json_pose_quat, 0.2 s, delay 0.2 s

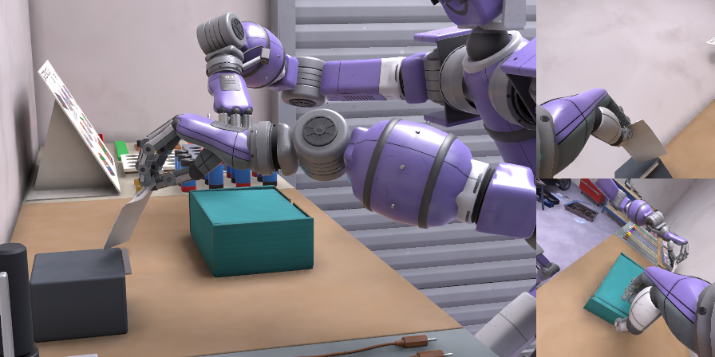R 512 -134 958, 2 -4 -100, 3 100 -4, 36, tips 15 22 124, 21 73 125, 4 75 125, -13 75 122. L 684 200 991, 70 -28 -65, -60 26 -76, 0, tips 15 -42 123, 21 -52 126, 4 -55 125, -12 -51 120. Base. Camera 767 1183 1197, -22 -95 -21, -97 23 -1
{"right": {"position": [0.512, -0.134, 0.958], "rotation": [0.012, 0.015, 1.000, -0.019], "gripper": 0.036, "thumb": [0.015, 0.022, 0.124], "index": [0.021, 0.073, 0.125], "middle": [0.004, 0.075, 0.125], "ring": [-0.013, 0.075, 0.122]}, "left": {"position": [0.684, 0.200, 0.991], "rotation": [0.236, -0.502, 0.758, -0.342], "gripper": 0.000, "thumb": [0.015, -0.042, 0.123], "index": [0.021, -0.052, 0.126], "middle": [0.004, -0.055, 0.125], "ring": [-0.012, -0.051, 0.120]}, "base": [0.000, 0.000, 0.000]}

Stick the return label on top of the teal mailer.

{"right": {"gripper": 0.041, "thumb": [0.015, 0.019, 0.125], "index": [0.021, 0.075, 0.126]}, "left": {"position": [0.676, 0.192, 0.997], "rotation": [0.219, -0.469, 0.779, -0.353], "thumb": [0.018, -0.061, 0.116], "index": [0.020, -0.036, 0.119], "middle": [0.005, -0.048, 0.122], "ring": [-0.012, -0.051, 0.121]}}
